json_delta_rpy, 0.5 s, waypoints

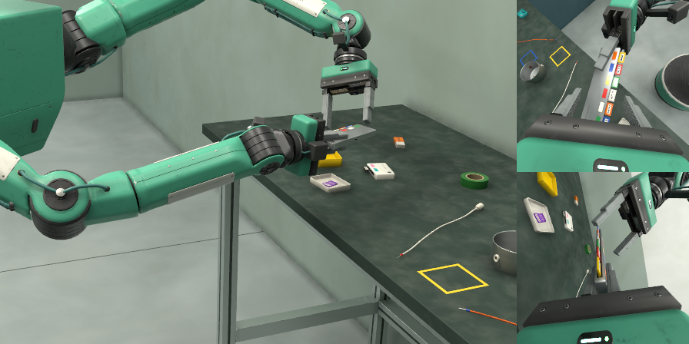R 683 374 1015, 29 95 -10, 9 8 99, 13. L 659 449 1037, 30 -57 -76, -95 -10 -30, 80. Camera 1418 -1087 1553, -50 79 -35, 84 54 3

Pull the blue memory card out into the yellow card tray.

{"right": {"position": {"x": -0.9, "y": -1.2, "z": -3.6}, "rotation": {"roll": 0.4, "pitch": 21.5, "yaw": -1.4}, "grip": 0.00}, "left": {"position": {"x": -12.1, "y": 19.1, "z": 0.0}, "rotation": {"roll": 11.8, "pitch": -8.7, "yaw": 7.1}}}
